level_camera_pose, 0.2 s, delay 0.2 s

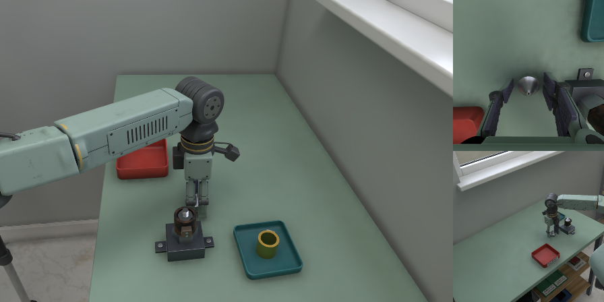R -23 554 563, 0 100 -1, 15 -1 -99, 56. Camera 573, 5 59 80, 100 -8 0
R494638391500600499515499401056

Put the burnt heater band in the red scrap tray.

R494638391500600499515499401066
